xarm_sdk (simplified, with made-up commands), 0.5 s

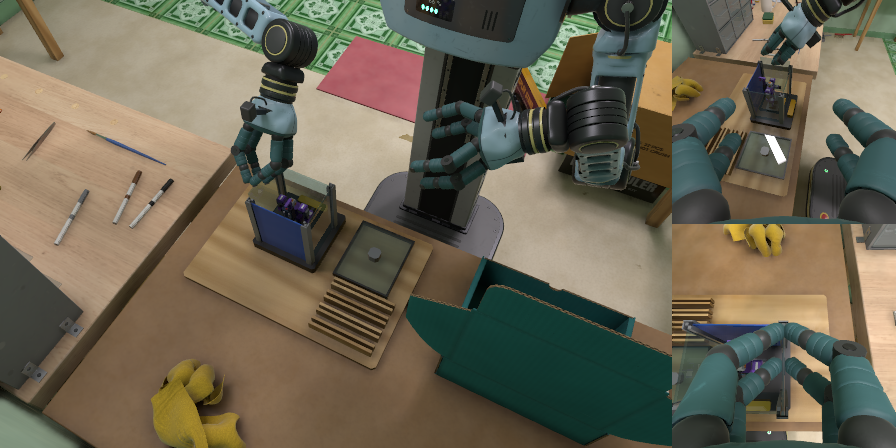R 470 -205 179, 67 1 -74, 1 -100 0, 0, tips 18 -6 130, 19 7 130, -19 7 130, -19 -9 131. L 378 58 286, 19 -86 -47, -98 -21 0, 83, tips 19 50 131, 19 -50 131, -19 -50 131, -19 50 131. Base. Camera 884 183 870, -47 -27 -84, -46 89 -3
right.set_servo_cartesian([470.3, -205.3, 179.4, -179.9, -41.9, 0.4])
right.set_gripper_position(0)
right.move_thumb(18.3, -6.1, 130.5)
right.move_index(18.6, 7.1, 130.2)
right.move_middle(-18.6, 7.4, 130.5)
right.move_ring(-18.6, -8.6, 130.7)
left.set_servo_cartesian([377.7, 57.9, 285.5, -179.6, -61.8, -78.4])
left.set_gripper_position(634)
left.move_thumb(18.6, 49.9, 131.1)
left.move_index(18.6, -49.7, 131.1)
left.move_middle(-18.6, -49.7, 131.1)
left.move_ring(-18.6, 49.6, 131.1)
base.move(0.0, 0.0, 0.0)

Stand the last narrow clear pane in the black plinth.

right.set_servo_cartesian([469.5, -205.1, 160.2, -179.8, -41.9, 0.5])
right.set_gripper_position(3)
right.move_thumb(18.3, -7.1, 130.5)
right.move_index(18.6, 6.1, 130.2)
right.move_middle(-18.6, 5.4, 129.5)
right.move_ring(-18.6, -6.6, 129.7)
left.set_servo_cartesian([377.7, 58.1, 285.5, -179.6, -61.8, -78.4])
left.set_gripper_position(638)
left.move_thumb(18.6, 50.2, 131.6)
left.move_index(18.6, -50.3, 131.2)
left.move_middle(-18.6, -50.3, 131.2)
left.move_ring(-18.6, 50.3, 131.2)
base.move(0.1, 0.0, 0.0)
